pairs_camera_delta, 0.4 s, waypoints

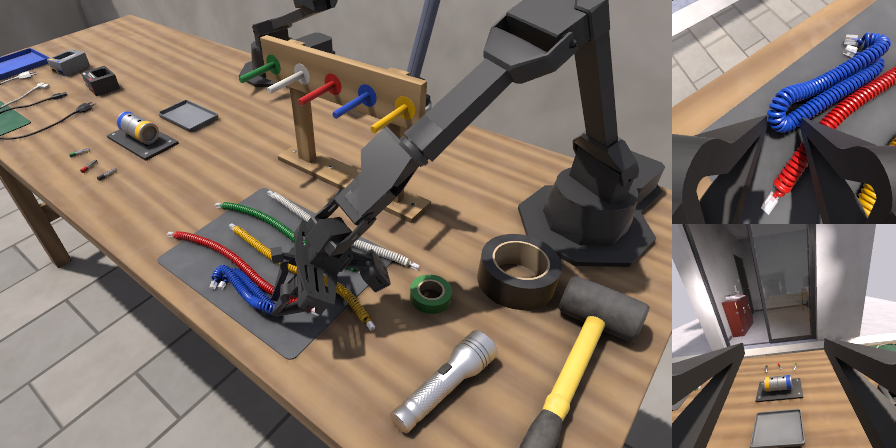R -347 -609 1112, -65 58 -50, -75 -35 56, 66. L -83 118 718, -53 69 49, -11 -63 77, 28. Camera 580, -6 -75 -66

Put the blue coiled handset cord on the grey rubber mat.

R: position x=+0 y=+0 z=+0 rotation rx=+0.0 ry=+0.0 rz=-0.1 | L: position x=+8 y=+0 z=+1 rotation rx=+0.7 ry=+0.7 rz=-1.3 grip=+7
